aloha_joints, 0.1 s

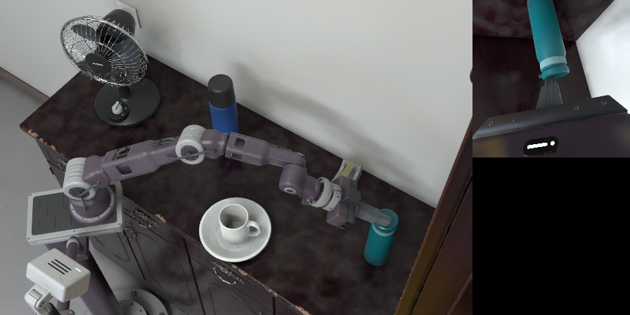R joints 8 61 -21 42 28 20 -11, 832 -248 215, 82 -27 -50, 31 95 0, 0. Camera 454 -939 1556, 3 57 -82, 99 -15 -6
[0.144, 1.058, -0.365, 0.726, 0.494, 0.353, -0.195, 0.00]

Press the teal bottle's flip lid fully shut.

[0.146, 1.066, -0.356, 0.739, 0.499, 0.335, -0.204, 0.00]
